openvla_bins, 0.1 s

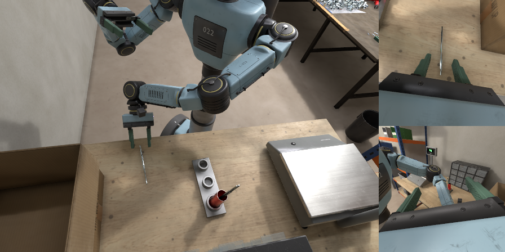R -173 -303 654, 72 63 -29, -61 38 -70, 110. L -188 72 796, 5 98 18, -99 7 -14, 52. Camera 759, 7 -57 -82

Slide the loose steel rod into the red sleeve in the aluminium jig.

128 128 128 128 128 128 255 127 136 132 128 129 129 99
